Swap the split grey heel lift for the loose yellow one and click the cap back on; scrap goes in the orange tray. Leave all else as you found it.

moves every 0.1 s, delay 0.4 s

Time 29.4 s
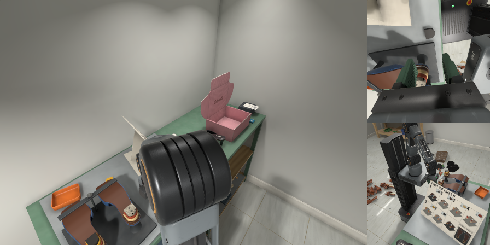C532 R468644348500600500576500435053e499543287

R482501492499500500500
R492501497
hold
hold
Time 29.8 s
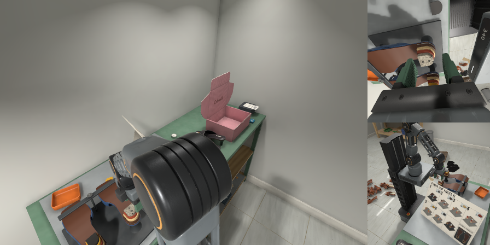C532 R453641341501600500575500434053e497543287

R499506500
R499513500
R499517500
R500518500
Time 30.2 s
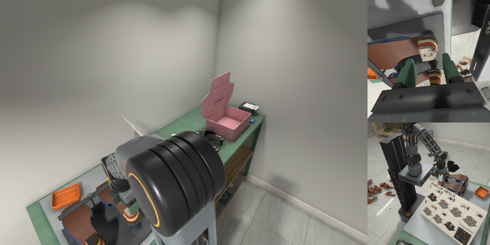C532 R450642341501600500575500434053e496544288

R500516500
R500512500
R500506500
hold
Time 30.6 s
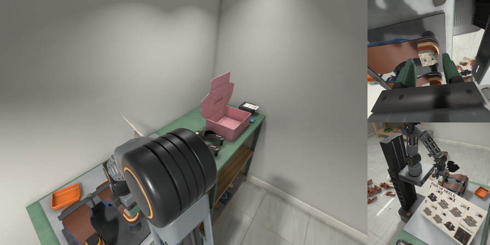C532 R450648341500600500575499434053e493544291

hold
R501500501
R502500501500500501500
R502500500
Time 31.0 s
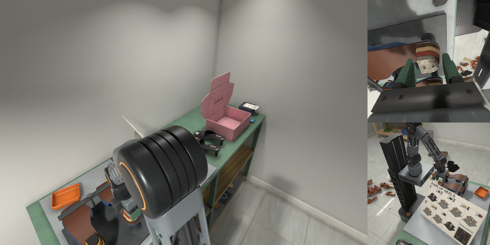C532 R450652341500600500575499434053e491545293

hold
hold
hold
R500500500501500500460
R500500500501500500460
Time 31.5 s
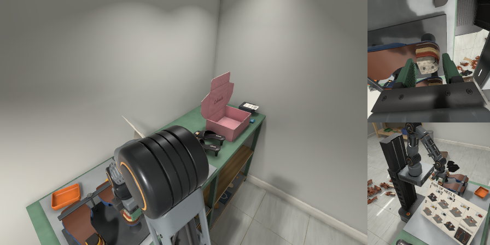C532 R451652341499600500576500434053e492545293

R500500500500500500460
hold
R500500500500500500460
R500500500500500500463
hold
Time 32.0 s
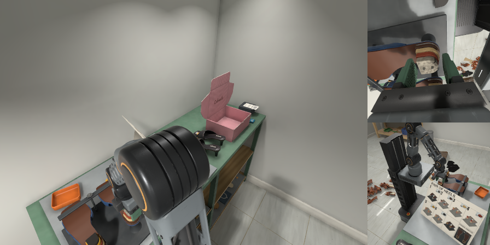C532 R451652341499600501576501434051e492545293

hold
R500496500
R500488500
R500480500500501500500
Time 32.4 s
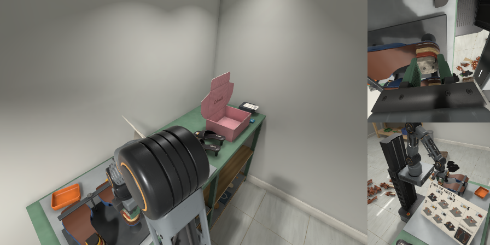C532 R451652341499600500576501434035e492545293

R499475500
R489476504499508500500
R472482509497520500500
R459492513496528500500
R454501515496532501500
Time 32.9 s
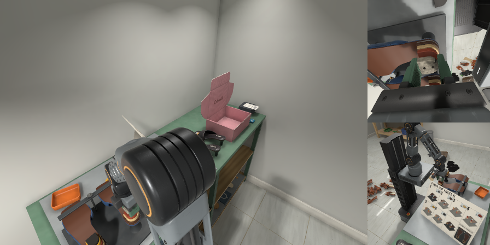C532 R451645341500600500575501434035e495544288

R453505515496533502500
R452506515496534503500
R452507516497534504500
R452507516498534504500
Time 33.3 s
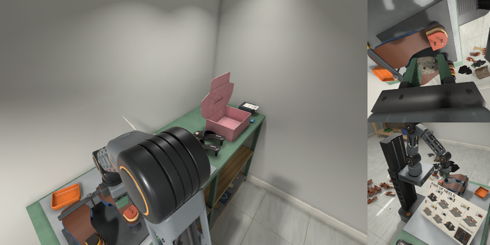C532 R438639345499600496551497414035e488546296

R452506516498534504500
R451506516498534504500
R452506517499533505500
R452506517500533505500
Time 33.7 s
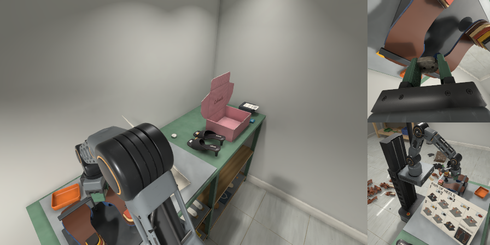C532 R417642351492599493502493400035e475553305

R451506518500534505500
R451506518500534505500
R452508518501534505500
R452511518502534505500
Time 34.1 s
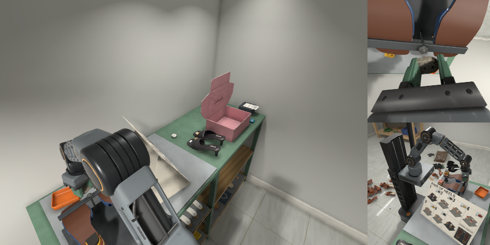C532 R396644358484599496455489412035e463562312

R458520516503529505500
R468533513502522504500
R481536508502514502500
R492529504501506501500
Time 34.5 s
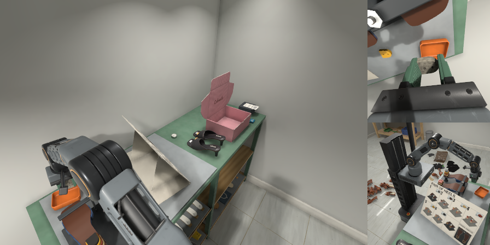C532 R375648366479597506418485445035e451575316

R498517501
R500507501
hold
hold
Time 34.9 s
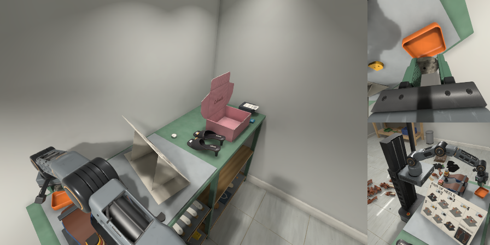C532 R364661370478596515406483470035e443588319

R501500500
hold
R500500500
R499503502
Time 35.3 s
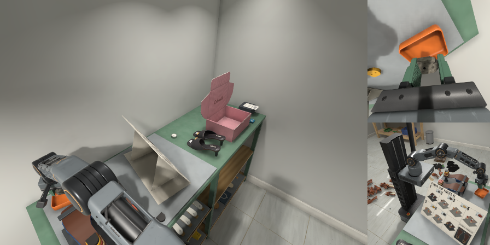C532 R364664370477596515406483470035e443589319

R498508505500501500500
R497515509
R496523511500501501500
R496525509
R498522504
R500516501
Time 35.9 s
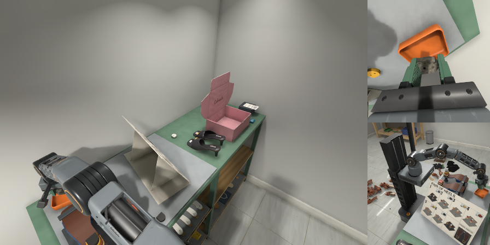C532 R363666372478596515406483471035e442593321

R500512500
R500508500
R500504500
hold
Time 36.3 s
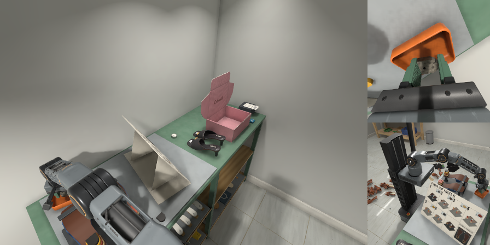C532 R362676375477596515406482472035e440600322

hold
hold
R501499500500500500510
R501499500500500500508
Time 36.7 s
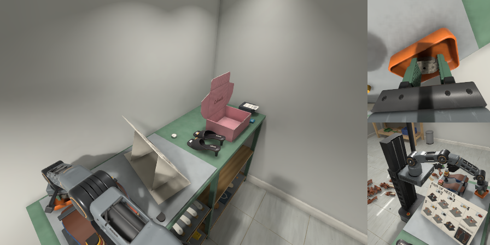C532 R362679375477596515406482472035e440602323

hold
hold
hold
hold
R499495500
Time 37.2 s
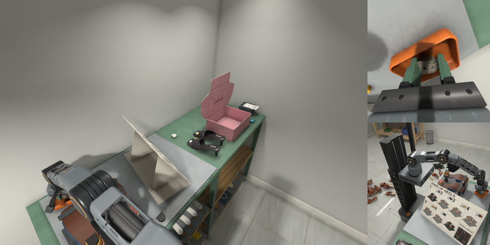C532 R362679375477596515406482472039e440601323

R499486500
R502474501500502499500
R506462504500505499500
R515466510498513498500
